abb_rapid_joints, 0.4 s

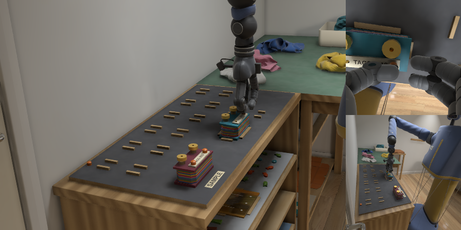R joints 109 33 -126 129 -61 -3 -107, 565 -152 69, 0 -1 -100, 28 -96 1, 14, tips 0 -17 154, 15 19 160, -15 19 160. Torso joints 700. Base. Camera -189 1099 617, 60 -72 -36, -78 -62 -6
MoveAbsJ [108.6,33.1,-126.1,128.6,-60.9,-3.1,-106.5], vmax, fine, tool0;
g_MoveTo 14.1;
Set_thumb [0.0,-17.4,153.9];
Set_index [15.2,19.3,160.1];
Set_middle [-15.2,19.1,160.0];
Set_torso [699.8];
Set_base [0.0,0.0,0.0];

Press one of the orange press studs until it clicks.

MoveAbsJ [107.8,32.3,-126.7,128.0,-61.2,-3.9,-106.1], vmax, fine, tool0;
g_MoveTo 27.4;
Set_thumb [0.0,-30.8,168.2];
Set_index [15.2,19.8,160.0];
Set_middle [-15.2,19.4,160.2];
Set_torso [698.5];
